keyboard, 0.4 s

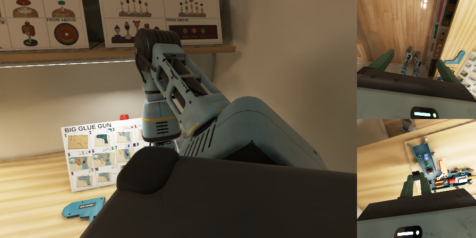R -41 573 314, 2 100 -9, -98 0 -22, 18. L -475 232 -186, 0 100 1, -8 -1 100, 110. Base. Head -70 34. Camera 660, 0 55 83, 100 0 0

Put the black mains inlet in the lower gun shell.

R> a14 f1 s2 x5
